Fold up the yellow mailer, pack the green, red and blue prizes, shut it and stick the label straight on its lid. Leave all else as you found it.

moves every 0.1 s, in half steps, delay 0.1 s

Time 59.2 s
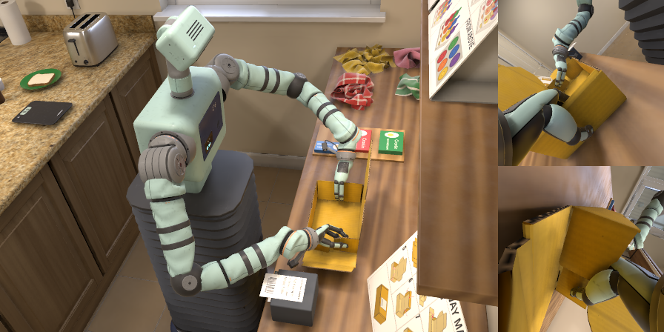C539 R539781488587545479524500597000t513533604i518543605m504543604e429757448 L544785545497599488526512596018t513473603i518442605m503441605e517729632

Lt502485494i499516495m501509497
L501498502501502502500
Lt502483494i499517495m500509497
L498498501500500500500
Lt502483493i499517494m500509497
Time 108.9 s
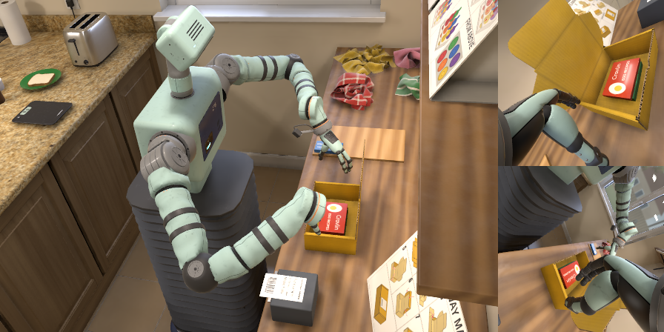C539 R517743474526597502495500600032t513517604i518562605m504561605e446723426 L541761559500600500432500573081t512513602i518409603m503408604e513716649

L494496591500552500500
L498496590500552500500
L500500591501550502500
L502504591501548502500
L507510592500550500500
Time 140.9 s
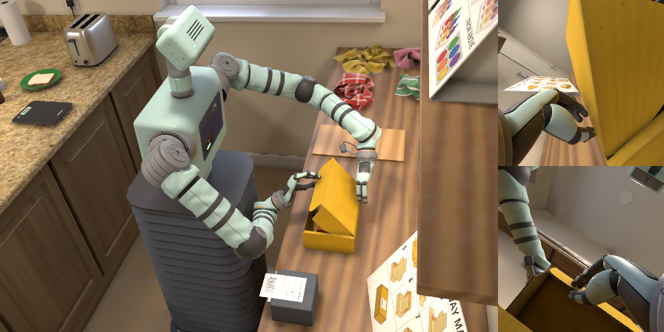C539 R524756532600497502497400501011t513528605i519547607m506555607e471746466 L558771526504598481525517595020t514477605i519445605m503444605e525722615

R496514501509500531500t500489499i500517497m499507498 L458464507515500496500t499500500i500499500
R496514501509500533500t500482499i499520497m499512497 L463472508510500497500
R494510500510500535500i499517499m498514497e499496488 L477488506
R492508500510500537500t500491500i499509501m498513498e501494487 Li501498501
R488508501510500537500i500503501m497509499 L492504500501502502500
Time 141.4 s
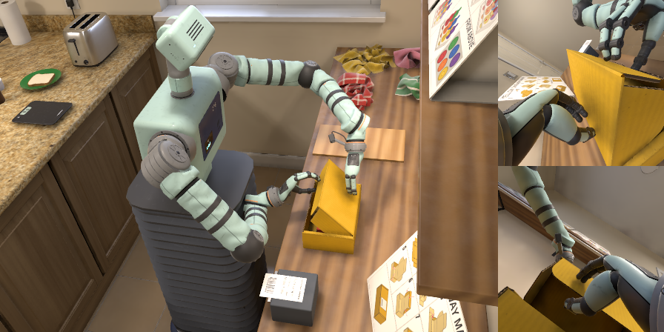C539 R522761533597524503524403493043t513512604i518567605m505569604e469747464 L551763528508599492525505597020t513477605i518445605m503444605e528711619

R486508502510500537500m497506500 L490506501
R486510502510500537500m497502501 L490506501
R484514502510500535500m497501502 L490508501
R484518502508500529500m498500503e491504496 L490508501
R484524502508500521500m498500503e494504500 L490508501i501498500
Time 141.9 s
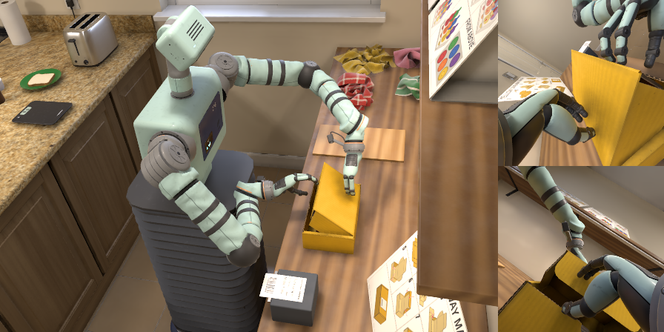C539 R518765534584554506555417486051t513509604i518570606m503575603e466748461 L550764528507599492525506597020t513477605i518445605m503444605e527712620

R486530502m499500502 L490508501i501498500
R490526501501500504500m499499501 L492506500
R496512499m500499501 L494502500
Li500498501
Rm501500501
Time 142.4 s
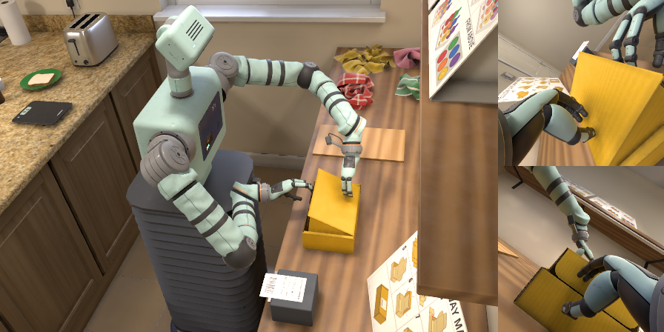C539 R514771535579561508561423484050t513509604i518570606m502572605e464750462 L548765528507599492525505597020t513477605i518444605m503444605e527713620

hold
R500506500 L498502499
R498518501 L496506499
R488518503 L494508502
R473502507 L492510502
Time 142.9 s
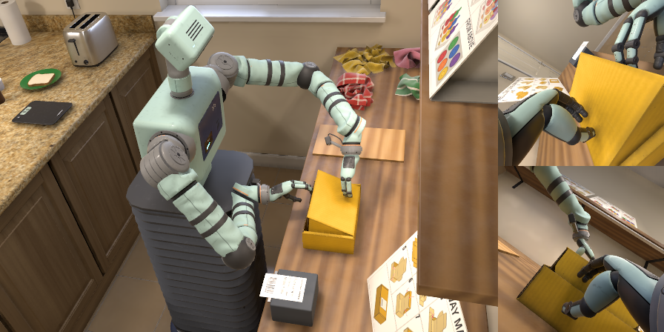C539 R514774535579561508562423484049t513509604i518570606m503570606e462751463 L548766528507599492526506597020t513477605i518445605m503444605e527713621

R461482511501500504500m501502500 L492512500
R459468509503500512500m501499499e490508501 L492516500
R466466489501500512500m500498499 L482502501
R479470448497498503500 L458472499
R487474416492498494500e492454419 L437456497i500499500
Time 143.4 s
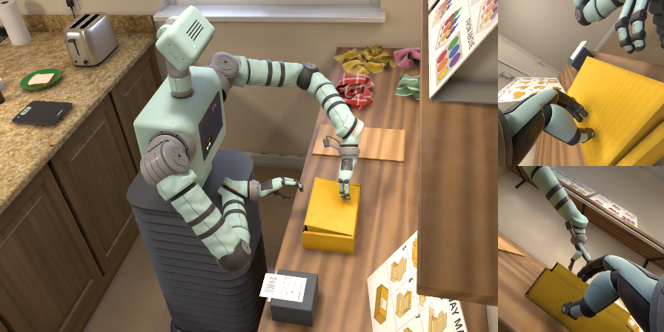C539 R505770536575566508566427483049t513509604i518570606m504571605e459753462 L545768529507599493526505597020t512477605i518443606m503444605e527714621

R488476406490498493500m500499500e491440413 L419466500i500501499
R488476406490498493500e485432415 L418494502
R488476406490498493500e479426419 L437524503
R491476407490500493500e475420424 L462542504504500501500
R493476407490500493500e468416430 L484540502508500500500
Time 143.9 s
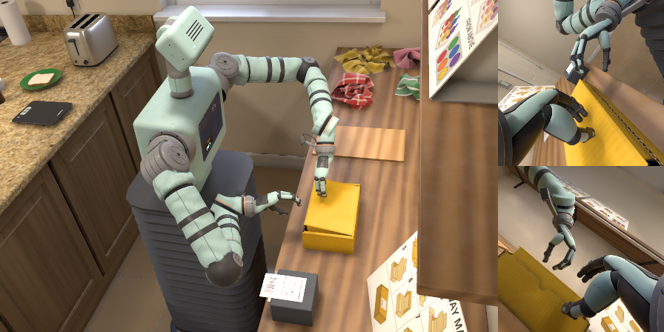C539 R502763511578563505563423491049t513509604i518570606m503570605e455736438 L527765529508599493526505597020t513477605i518444605m503444605e526711626

R490476405490498493500e464410437 L496526499508500498500
R488478406490498493500e458410445 L498512501
R492480425490500494500e463428463
R494488464
hold
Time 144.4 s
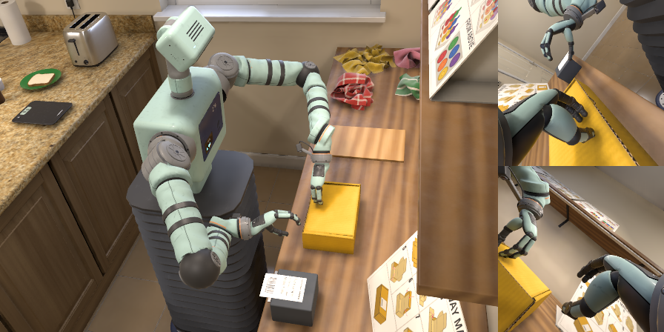C539 R500757486582558501558418500049t513509604i518570606m503570605e445713422 L525771529509600498525500597020t512477605i518444605m503444605e526714624

hold
Lt502500500
R501498502499500498500
R496498499t500503500i500498500m500498500 L499494502
R463496479500506492500t500508500i500493500m500492500 L506464513
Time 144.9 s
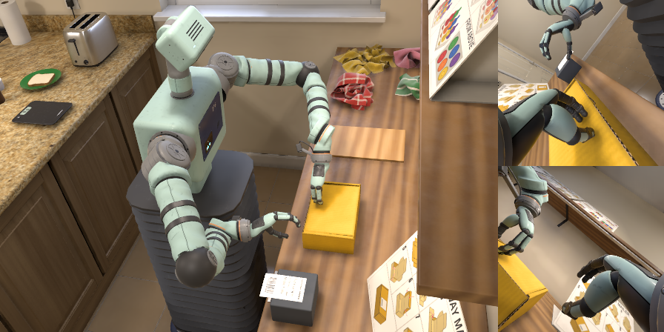C539 R500757485582557500557418500049t513509604i518570606m503570605e445712422 L525771529509600498525500597020t512477604i518444605m503444605e526714624

R429496453498512486500t500512500i500489500m500488500 L518432526501500502500
R411498442497514482500t500512500i500488500m500488500 L545442533502500506500t499500500
R411504440497516482500t500505499i500496499m500498499 L574468535502502508500
R416516438497516482500t500499500i500498500m500499500 L591484537503500510500
R424524436497516480500t500502500i500498500m500498500e414514503 L591490537503500510500
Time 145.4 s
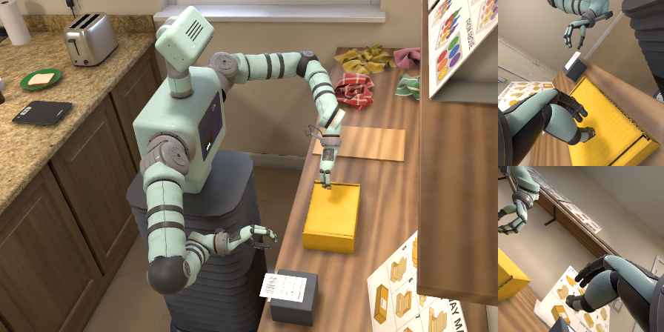C539 R483757472588547491547412496024t513521604i518558605m503557605e427712418 L535760536505600498526500597020t513477605i518444605m503444605e526706629

R439524446497514482500t501508499i500493499m500496500e399518511 L556494524502500506500
R453522457499512488500t500500501i500498500m500499500e389518520 L517496510
R457522464499510490500t500501500i500498500m500499500e375522535
R468526467499508490500i500502500e371532550
R500536469498506492500i500501500e409546552 L498496501
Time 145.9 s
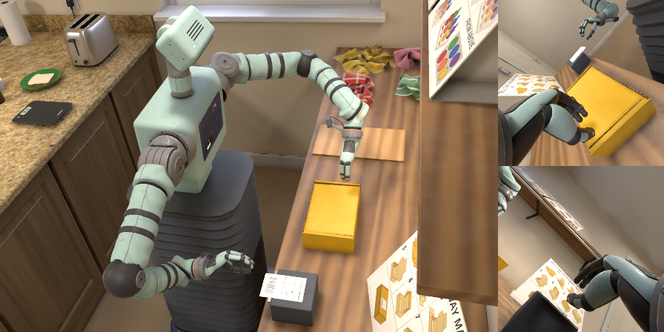C539 R468764458592534480533406492020t513523605i518555605m503556605e398717423 L548759541500600500526500597020t513477605i518444605m503444605e527706629

R522540473497506497500e448552545
R519524486e476532527
hold
hold
hold
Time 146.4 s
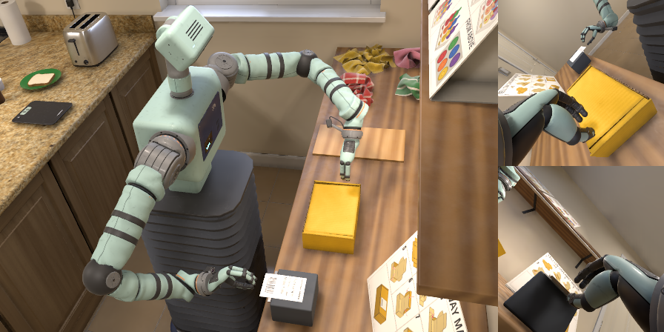C539 R470771452592531476530405493020t513523604i518556605m503555605e385726432 L548759541500600500526500597020t513477605i518444605m503444605e527705628

hold
hold
L499498504
R501498504
hold
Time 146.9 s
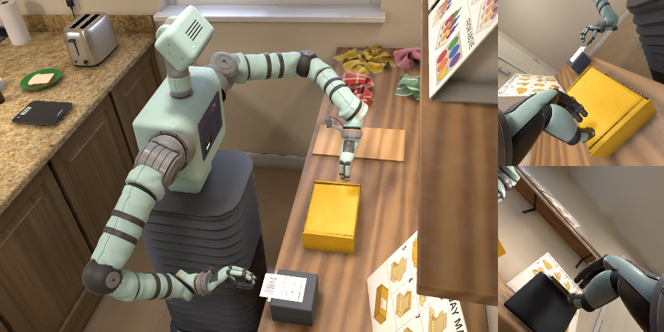C539 R470771452592531476530405492020t513523604i518556605m503555605e385726432 L548759541500600500526500597020t513477605i518444605m503444605e527706629

R499496502
hold
hold
R510500499
R528504496
R532504495
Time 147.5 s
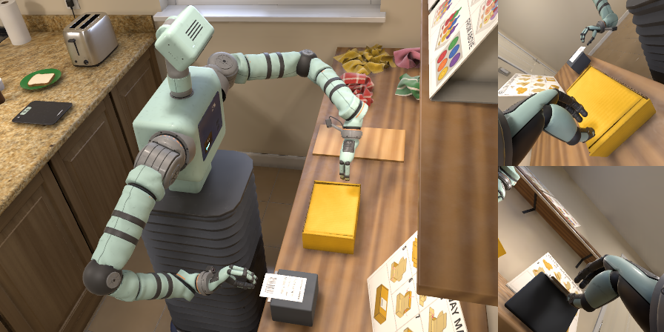C539 R471771452592531476530405492020t513523604i518556605m503555605e385726432 L548759541500600500526500597020t513477605i518444605m503444605e526706629

R528502494
R526498495
R524496496
R514496498
hold
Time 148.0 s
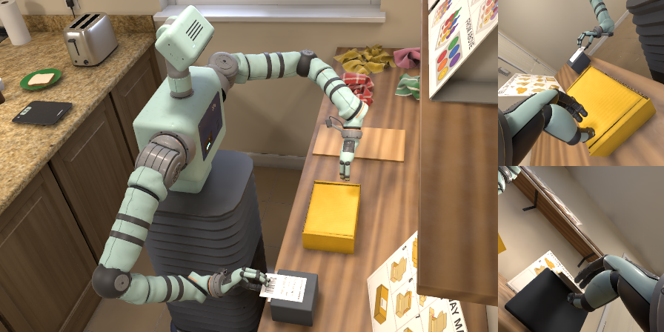C539 R479772450592531476530405492020t513523604i518556605m503555605e390730432 L548759541500600500526500597020t513477605i518444605m503444605e527706629

hold
Ri500499500m500499500
Rt500504500i500496500m500495500
Ri500495500
Ri500495500m500495500
Rt499503500i500495500m500495500
Rt499503500i500495500m500495500
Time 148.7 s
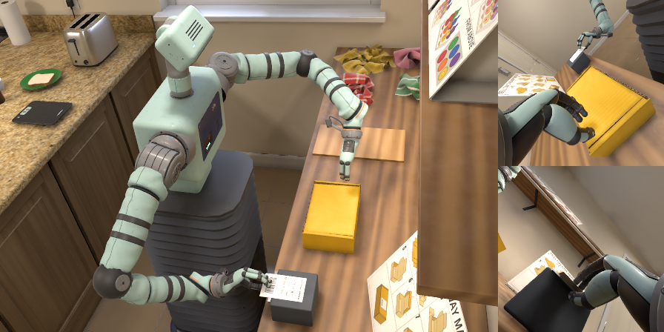C539 R480772450592531476530405492012t513527604i518551605m503551605e390730431 L548759541500600500526500597020t513477605i518444605m503444605e526706629

Rt500503500i500495500m500495500
Rt500504500i500495500m500495500
Rt500504500i500495500m500499500
Rt500504500i500499499
Rt500504500i500500499
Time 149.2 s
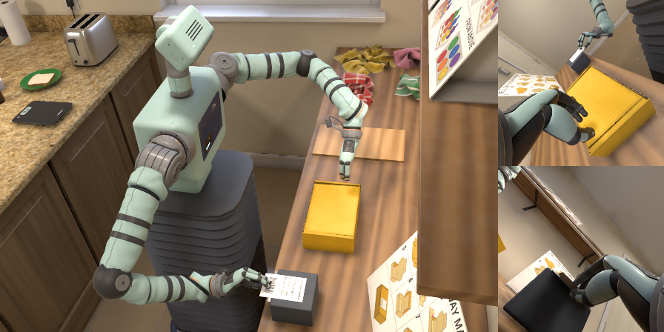C539 R480772450592531476530405492001t513531604i518545606m503545606e390730431 L548759541500600500526500597020t513477605i518444605m503444605e526706629

R498486501t500504500
R494466502t500501499i500496499m500498499
R487444504502500508500t501506497i499492498m500496498
R479426506505500517500t501512495i499489496m500494497
R487420514505498519500t502515494i499489496e503404466
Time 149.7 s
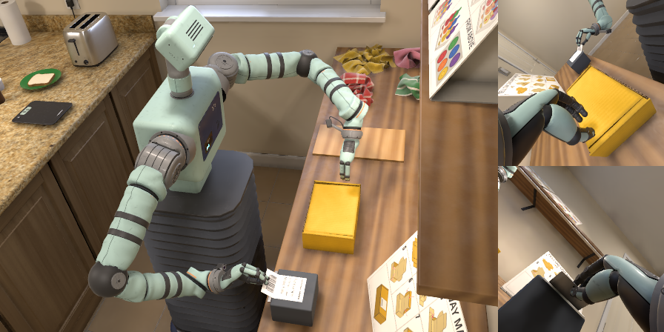C539 R479766450591534476533406491000t513534604i518544605m503545605e388723429 L548759541500600500526500597020t513477605i518444605m503444605e527706629

R506424523505498517500t501512495i499492496e519422472
R539448535503496512500
R570476543i498492496m501497499
R588490546500494500500i499491496
R592494549500494500500
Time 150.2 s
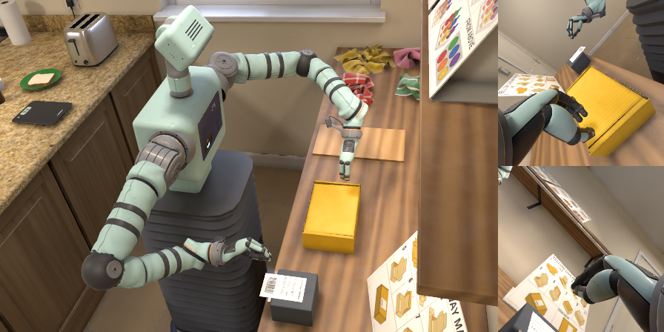C539 R485751457586547480546412489000t511539602i517542605m503542604e393712423 L548759541500600500526500597020t513477605i518444605m503444605e526706629

R591494552500494500500e571580509
R590494554500492500500t502505498i499494498m500498499
R584496564499494498500t501497501i499500500m500501500
R575496575498498494500e582582542
R558498588498502492500e580582557
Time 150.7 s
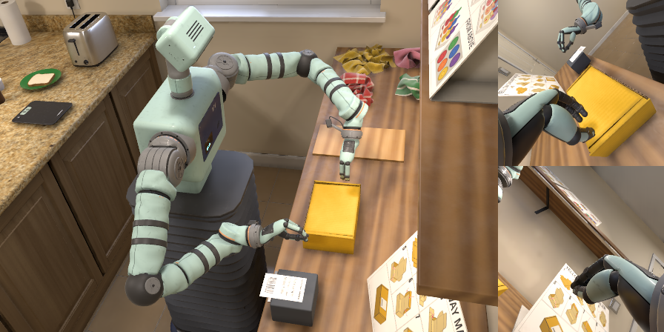C539 R510750472587546484546411491000t511538603i518542605m504543604e411735428 L548759541500600500526500597020t513477605i518444605m503444605e527706629

R542500598498504492500t501499500i500499500e572582573
R531502604497506490500e565578586
R523504606497506488500e559570594
R524506608499506488500i500498499e556558597
R523508606499506490500m500499500e554544597
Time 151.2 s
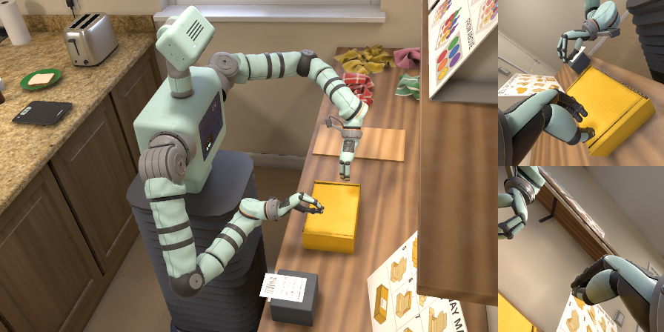C539 R522751498590538478537407492000t511535603i518543606m504543604e430757449 L548759541500600500526500597020t513477605i518444605m503444605e527706629

R521510592498502492500
R520512573498500494500
R512508544499498496500t501501500
R502500516
hold
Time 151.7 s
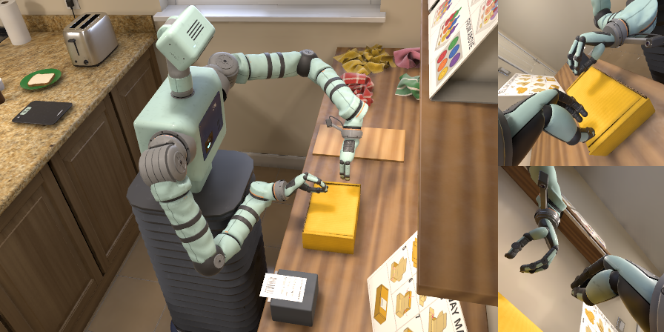C539 R528754521592531475530405492000t511535603i518542605m504543605e440765470 L548759542500600500526500597020t513477605i518444605m503444605e527706629

hold
R498498499
Rt502501500i499498499
R498498499
R497498497
hold
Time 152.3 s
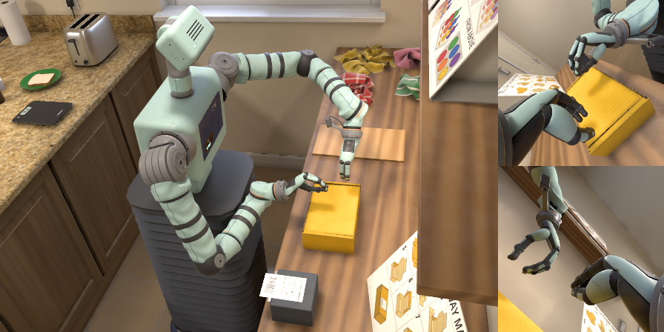C539 R528754521592531475530405492000t512535603i518542605m504543605e441765470 L548759541500600500526500597020t513477605i518444605m503444605e526706629

hold
R469498463501500502500
R438498428502500506500t501499500i501501500m500502500e439488430
R427496416502500506500t501494501i501507501m500507501e430478420
R425496415501500504500t501489501i501512502m500511501e425468423
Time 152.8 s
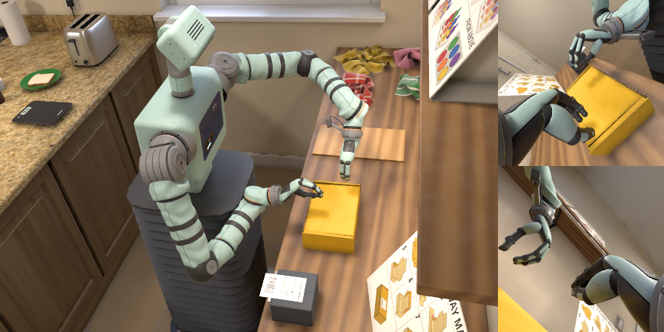C539 R522754513591533476532406492000t512535603i518543605m504543605e434764462 L548759542500600500526500597020t513477605i518444605m503444605e527706629

R427496416501502504500t501489501i500512500m500511500e421458426
R429496418502502506500m500507500e423448430
R429498418502500506500i499503499e421438433
R428498418501500504500e420428437
R428496418501502504500e426418442
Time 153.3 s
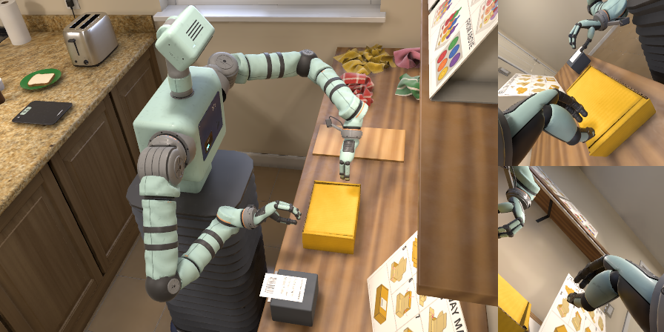C539 R502754490589539477538408491019t513524604i518555605m504555605e412750441 L548759541500600500526500597020t513477605i518444605m503444605e527706629

R428496418501502504500e430406449
R428498418501502504500e438398455
R428498418501502504500
R428500420501502504500
R429506424
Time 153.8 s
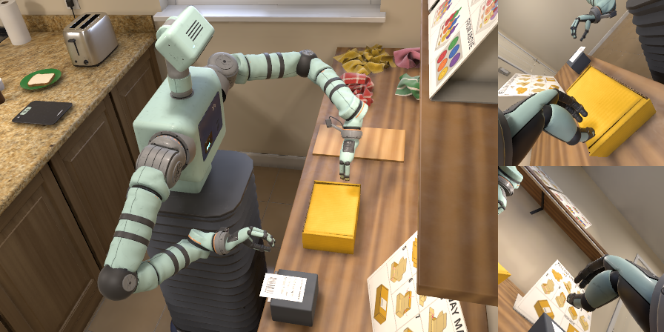C539 R482754467587544478542410489020t513523604i518555605m504556605e393723426 L548759541500600500526500597020t513477605i518444605m503444605e527706629

R436534441497502490500
R448562461494502479500e475540523
R480574479494502479500e491574527
R516568489496502485500
R535544490
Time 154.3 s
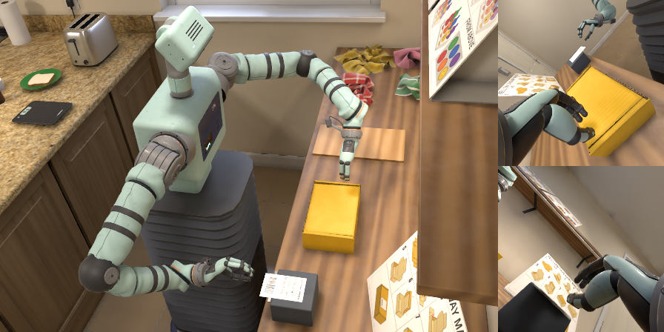C539 R469766453591534477533406492020t513523604i518555605m504556605e387719428 L548759541500600500526500597020t513477605i518444605m503444605e527706629

R541518491
R539504491
R531498493
R515496496
R504496499
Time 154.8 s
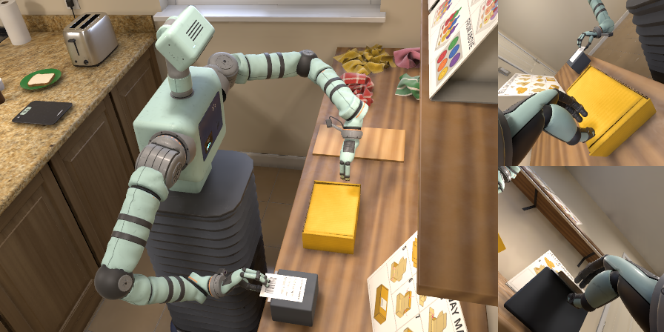C539 R479772450592531476530405492020t513523604i518555605m504556605e392729430 L548759541500600500526500597020t513477605i518444605m503444605e527706629

hold
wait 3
R499496502
R497496505
hold
hold
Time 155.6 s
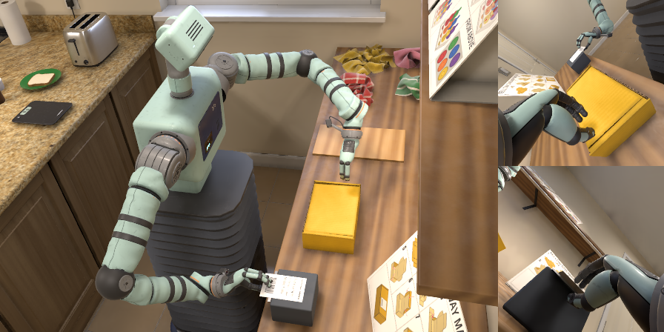C539 R480772450592531476530405492020t513523604i518555605m504556605e392729430 L548759541500600500526500597020t513477605i518444605m503444605e527706629

hold
Rt500505500i500496500m500495500
hold
Rt500505500i500495500m500495500
Rt500505500i500495500m500495500
Rt500504500i500495500m500495500
Rt500504500i500495500m500495500
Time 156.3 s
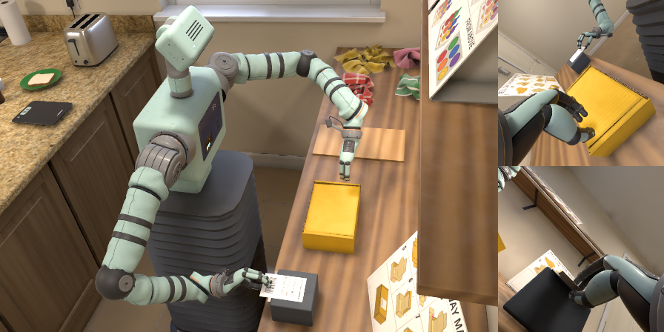C539 R480772450592531476530405492009t513528605i518550605m504550605e392729430 L548759541500600500526500597020t513477605i518444605m503444605e527706629

Rt500505500i500495500m500495500
Rt500505500i500495500m500495500
R500492500t500505500m500499500
R502482499t501509497i500493497m500496498
R501472502t502519491i499488494m500493496
